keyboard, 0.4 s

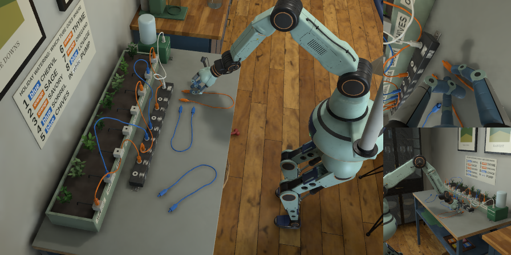R 5 1216 1252, -70 71 6, 71 70 -7, 24, tips 0 26 110, 15 9 147, -15 9 147. Base. Camera 2072, 0 77 64, 100 -1 0

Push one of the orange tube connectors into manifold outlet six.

> a8 f6 w1
